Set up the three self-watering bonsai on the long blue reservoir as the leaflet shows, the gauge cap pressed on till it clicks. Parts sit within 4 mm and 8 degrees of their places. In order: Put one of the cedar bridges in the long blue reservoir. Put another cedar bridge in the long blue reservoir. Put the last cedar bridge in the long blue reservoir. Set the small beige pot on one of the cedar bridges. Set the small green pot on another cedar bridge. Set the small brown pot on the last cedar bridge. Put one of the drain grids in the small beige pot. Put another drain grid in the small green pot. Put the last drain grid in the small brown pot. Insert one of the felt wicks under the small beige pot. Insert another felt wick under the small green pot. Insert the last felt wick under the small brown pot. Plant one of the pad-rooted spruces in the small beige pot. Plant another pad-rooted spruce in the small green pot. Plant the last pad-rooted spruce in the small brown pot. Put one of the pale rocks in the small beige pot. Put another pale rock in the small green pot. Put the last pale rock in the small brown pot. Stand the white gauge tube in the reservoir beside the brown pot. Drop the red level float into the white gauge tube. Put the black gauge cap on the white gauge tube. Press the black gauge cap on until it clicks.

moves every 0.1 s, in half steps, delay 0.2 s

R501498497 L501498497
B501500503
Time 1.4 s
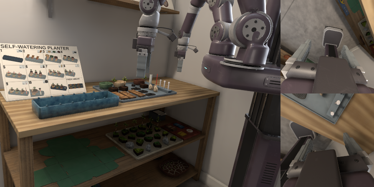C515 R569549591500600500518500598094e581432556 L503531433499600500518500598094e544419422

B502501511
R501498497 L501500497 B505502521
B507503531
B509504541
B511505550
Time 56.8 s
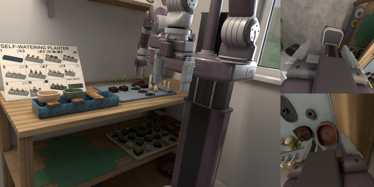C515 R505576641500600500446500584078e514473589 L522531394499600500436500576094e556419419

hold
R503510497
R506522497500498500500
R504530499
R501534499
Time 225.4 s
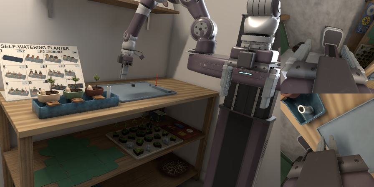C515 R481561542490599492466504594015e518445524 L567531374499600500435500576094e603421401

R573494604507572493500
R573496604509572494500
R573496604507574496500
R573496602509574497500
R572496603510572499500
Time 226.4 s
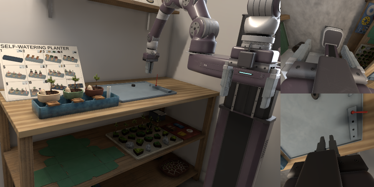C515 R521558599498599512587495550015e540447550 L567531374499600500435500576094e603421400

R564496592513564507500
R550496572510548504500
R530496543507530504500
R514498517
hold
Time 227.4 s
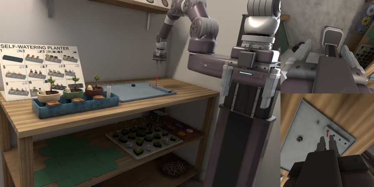C515 R538558624502598522600499493015e550455561 L567531374499600500435500576094e603421400

R500532497
R500534500
R501528499
R501514499
R500504497
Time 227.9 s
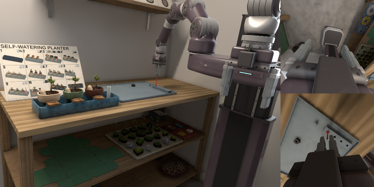C515 R538565624502598521600500492015e550460563 L567531374499600500435500576094e603421400

hold
hold
R501498499500500500497
hold
R501498499500500500497
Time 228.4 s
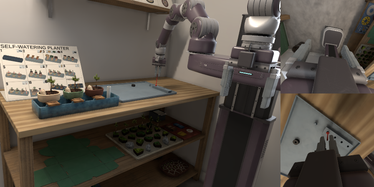C515 R537567624502598521600500492014e550462563 L567531374499600500435500576094e603421400

hold
R500498497501500501497
hold
hold
hold
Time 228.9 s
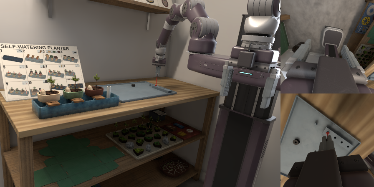C515 R537567624502598521600500492004e550462563 L567531374499600500435500576094e603421400

R501498499
R501498499500500500506
R500498497
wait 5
R500474497
R501450496
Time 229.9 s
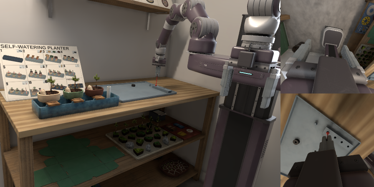C515 R537567624502598521600500492004e550462563 L567531374499600500435500576094e603421400

R497440491
R490444481
R475460460
R459478437
R446484418
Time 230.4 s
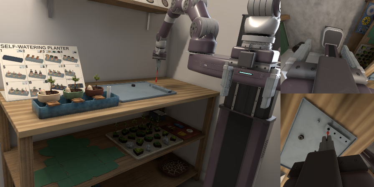C515 R535554619501598522600500492004e549450557 L567531374499600500435500576094e603421400

R438484404499500499500
R435482399
R435482399
R435482399
R435484399
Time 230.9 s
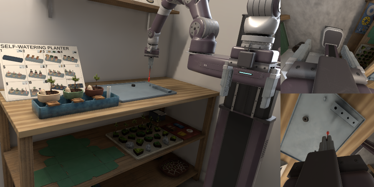C515 R519550597502597522600499492004e542442546 L567531374499600500435500576094e603421401

R435484399
R434484400
R434484400
R435482401
R437482400
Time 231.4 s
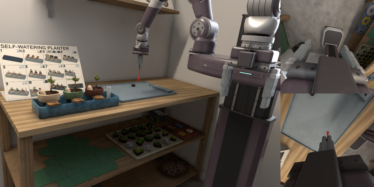C515 R500545570502597522600499492004e533435529 L567531374499600500435500576094e603421401

R437484400
R435484401
R434482400
R434482400
R434484400
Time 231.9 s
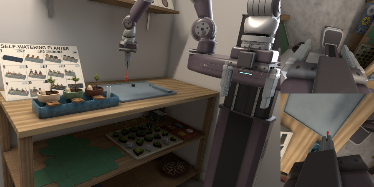C515 R482541543503598522600499492004e525433514 L567531374499600500435500576094e603421401

R439486406
R443490413
R459508437
R475524463
R489518483
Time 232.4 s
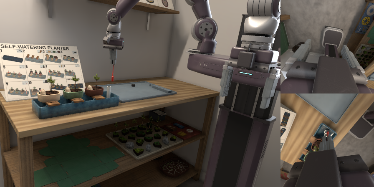C515 R465537518502598522600499492004e517435500 L567531374499600500435500576094e603421401

hold
R504498499
R504498499
hold
hold
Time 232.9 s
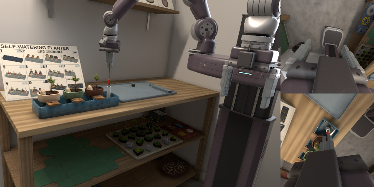C515 R463541515502598521600500492004e514438498 L567531374499600500435500576094e603421401

R503506503
R504516504501500501500
R506526503
R504532501
R503536500
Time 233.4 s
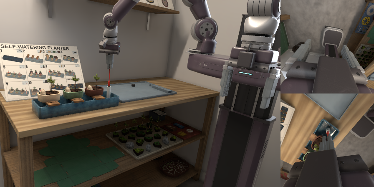C515 R463544515502598522600500491004e513440498 L567531374499600500435500576094e603421401

R501538499
R501536499
R503538500
R504536501
R503536500
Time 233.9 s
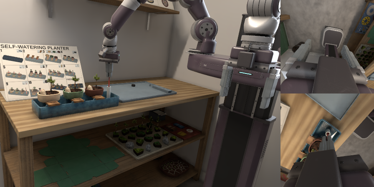C515 R463556515502598522600500492004e508448499 L567531374499600500435500576094e603421401

R504538499
R503536500
R503524500
R503512500
hold
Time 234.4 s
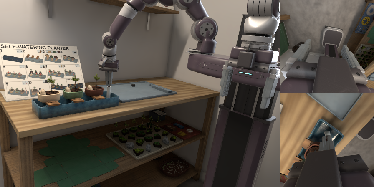C515 R463566516502598522600500492004e505454499 L567531374499600500435500576094e603421401

hold
hold
R501500499500500500512
hold
R503500500
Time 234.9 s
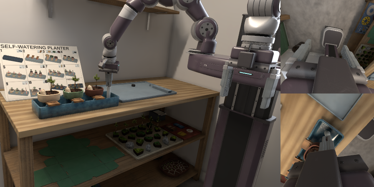C515 R463566516502598522600500492004e505455499 L567531374499600500435500576094e603421401

hold
R503492500
R503474500
R504454501499500501520
R508454514500498500500
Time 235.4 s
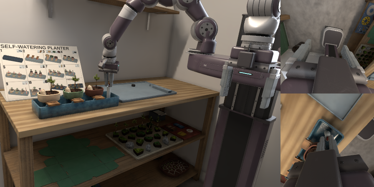C515 R463566515502598522600500492016e505455499 L567531374499600500435500576094e603421401

R512468533
R520492561503496500500
R527512588504494501500
R532522602504492501500
R535524608506492500500
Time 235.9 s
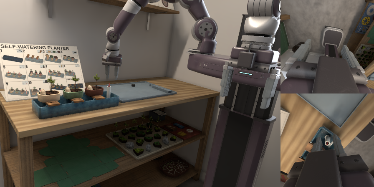C515 R467559528500597523600501495036e509449506 L567531374499600500435500576094e603421401

R536524612506492500500
R536524612507492502500
R535522611507492502500
R534522612506492500500
R535524614507492502500
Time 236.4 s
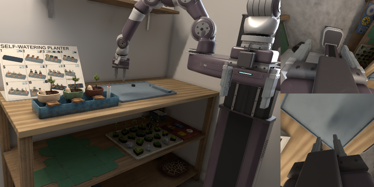C515 R475566556498596527600501502036e512453520 L567531374499600500435500576094e603421401

R535524614507492502500
R535522614508492500500
R533522615508492500500
R533524615507492502500
R535524614506492500500
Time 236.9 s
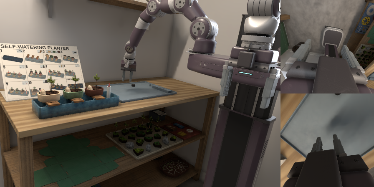C515 R485573587496595531599501510036e518462538 L567531374499600500435500576094e603421400

R534522612507492499500
R532522608508494500500
R527518588507496502500
R519512563504496501500
R511504531
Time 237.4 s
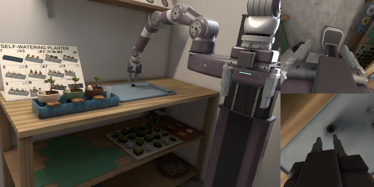C515 R494580617494593535599500517036e525475555 L567531374499600500435500576094e603421400

R504500510
R500496500503500500500
hold
hold
R500510500
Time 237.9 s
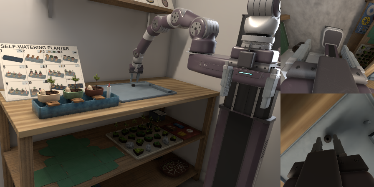C515 R496581623493593537598500518036e527481559 L567531374499600500435500576094e603421400

R500522500
R499526499
R500526497
R503522497
R501514499
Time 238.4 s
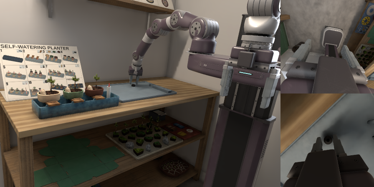C515 R495587623493593537598500518036e527486559 L567531374499600500435500576094e603421400

R501504499
hold
hold
R501498499501500501494
hold
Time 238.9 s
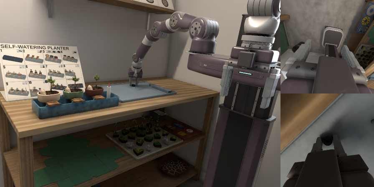C515 R495589623493593537598500518036e527488559 L567531374499600500435500576094e603421400

R501498499500500500494
hold
R501498499500500500494
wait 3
R503478497
R502458493
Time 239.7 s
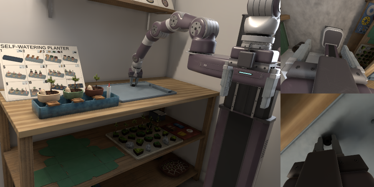C515 R495589624493592537598500518028e527488559 L567531374499600500435500576094e603421400

R495456474499498499500
R488464450497496494500
R481468423494496491500
R475470399492496491500
R471470386490494490500
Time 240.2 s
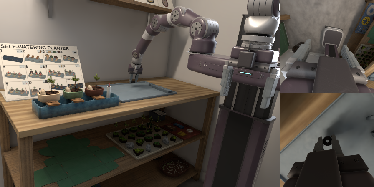C515 R494581618494593537598499520028e526478556 L567531374499600500435500576094e603421400

R471470384489494491500
R471470384490494493500
R472470385492492494500
R472468385493492496500
R469468385494492497500
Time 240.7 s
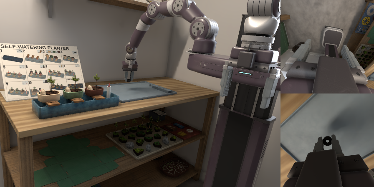C515 R485573589499595530597493525028e518463542 L567531374499600500435500576094e603421400

R469470385497492500500
R469470388500492503500
R468468386501492504500
R468470386501492507500
R466470388504490510500
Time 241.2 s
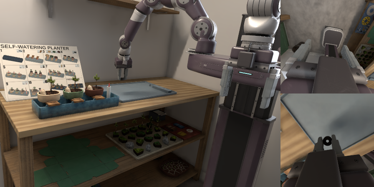C515 R476565558498596528594493533028e513452523 L567531374499600500435500576094e603421401

R466468391504490510500
R469470393506492509500
R473478403506492509500
R480498428504494507500
R485518456501496504500
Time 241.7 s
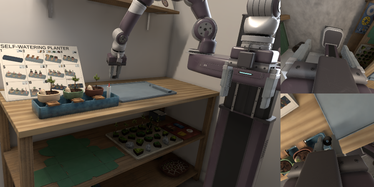C515 R466557528488594532592498540028e514446502 L567531374499600500435500576094e603421401

R493516479500498503500
hold
hold
hold
R503498500
